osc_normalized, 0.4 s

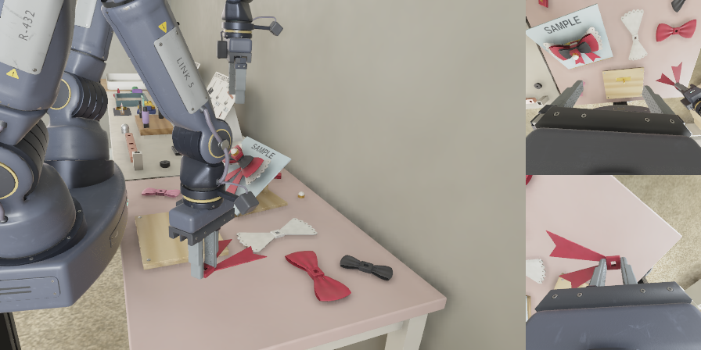R 335 -198 90, 0 0 -100, -66 -75 0, 25. L 427 127 328, 0 0 -100, 0 -100 0, 110. Base. Camera 310 -743 467, 20 91 -36, 98 -19 5

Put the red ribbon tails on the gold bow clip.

[-0.003, 0.038, 0.056, -0.002, 0.003, 0.145, 0.99, 0.003, 0.000, -0.001, 0.000, 0.000, 0.000, -1.00, 0.000, 0.000, 0.000]
